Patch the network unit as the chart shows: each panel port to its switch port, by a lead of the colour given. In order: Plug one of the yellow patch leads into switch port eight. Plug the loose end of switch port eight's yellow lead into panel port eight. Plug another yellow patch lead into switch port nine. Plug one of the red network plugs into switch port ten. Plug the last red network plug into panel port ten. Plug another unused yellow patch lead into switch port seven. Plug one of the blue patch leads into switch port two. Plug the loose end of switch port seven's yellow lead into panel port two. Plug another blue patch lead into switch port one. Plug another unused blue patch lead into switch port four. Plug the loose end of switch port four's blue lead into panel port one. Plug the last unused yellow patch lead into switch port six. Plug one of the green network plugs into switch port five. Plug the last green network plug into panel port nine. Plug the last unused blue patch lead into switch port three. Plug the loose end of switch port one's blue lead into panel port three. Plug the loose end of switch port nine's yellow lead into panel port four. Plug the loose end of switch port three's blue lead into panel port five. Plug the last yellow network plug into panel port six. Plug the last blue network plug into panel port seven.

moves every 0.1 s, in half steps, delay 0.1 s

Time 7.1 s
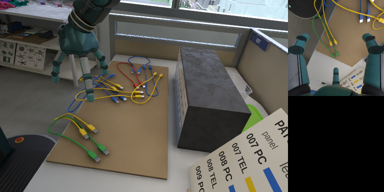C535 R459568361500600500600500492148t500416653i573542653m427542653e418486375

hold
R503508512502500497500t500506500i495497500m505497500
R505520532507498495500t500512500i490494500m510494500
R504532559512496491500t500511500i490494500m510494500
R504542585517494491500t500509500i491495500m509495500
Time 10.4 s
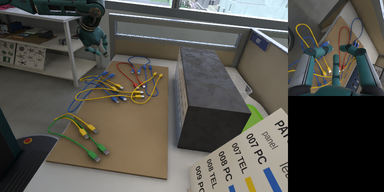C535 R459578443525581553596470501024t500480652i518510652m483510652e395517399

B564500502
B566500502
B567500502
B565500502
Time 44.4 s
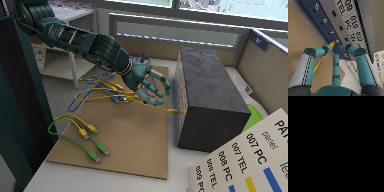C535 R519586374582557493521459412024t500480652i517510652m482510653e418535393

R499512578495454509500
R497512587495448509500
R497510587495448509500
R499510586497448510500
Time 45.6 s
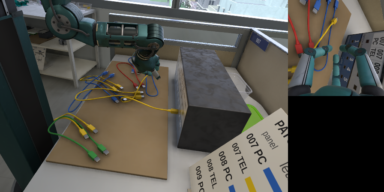C535 R515592429538574556592464485024t500479652i517510652m482510653e444534389

R492498555496468505500
R494498536496480505500
R497500520498490503500
R499500507500496500500
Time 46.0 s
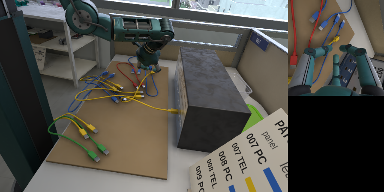C535 R513592441520577561594468510024t500479652i517510652m482510653e454531393

hold
R500500500500500500500
hold
R500500500
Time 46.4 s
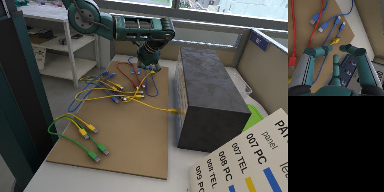C535 R513592442519577561594468512024t500479652i517510652m482510653e455531394

hold
R502500501t500498500i502501500m498501500
R503510515499510504500
R505520532495520509500
R507524539494524511500
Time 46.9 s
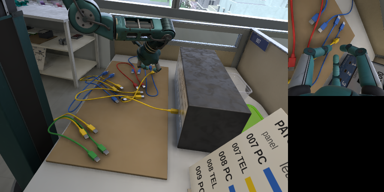C535 R513593444519578560595469509027t500478652i519511652m481511653e456531394

R507524539494522511500
R508534532495514506500
R510540526t500502500i499499500m502499500
R508540516t500503499i496497498m505497498
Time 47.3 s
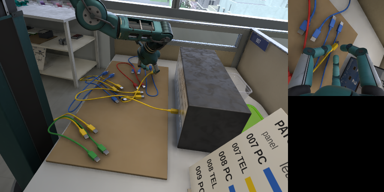C535 R515599451522582553597476496028t500478652i519511652m481511653e459529398

R505532509t500501500i499499500m501499500
R502518504t500503499i495497498m505497498
Rt500499501i501501501m498501501
R499506502500500500500t500502500i496498499m503498499
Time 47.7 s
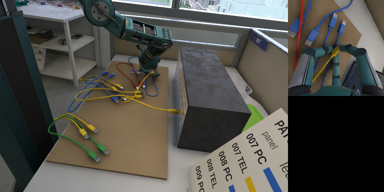C535 R516605454523582553597476496021t500480651i517510652m484509651e464527401

Rt500506498i491495496m508495496
Rt500509496i487492493m513493493
Ri489494494m511494494
Rt500509496m510494495
